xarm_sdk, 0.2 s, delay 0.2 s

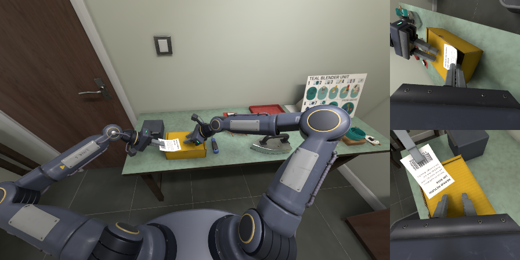R 495 -4 94, 26 66 -71, 93 -36 0, 30. L 459 127 109, 14 -76 -64, -12 63 -77, 0. Base. Camera 52 -7 645, 68 -6 -73, -9 -100 0
right.set_servo_cartesian([494.8, -3.5, 94.4, 179.6, -45.0, 68.9])
right.set_gripper_position(231)
left.set_servo_cartesian([458.9, 126.7, 109.0, -129.7, -0.2, -169.4])
left.set_gripper_position(2)
base.move(0.0, 0.0, 0.0)

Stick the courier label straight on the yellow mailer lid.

right.set_servo_cartesian([494.3, -3.5, 92.6, 180.0, -44.9, 68.6])
left.set_servo_cartesian([461.2, 114.0, 136.4, -129.8, -0.2, -169.4])
left.set_gripper_position(3)
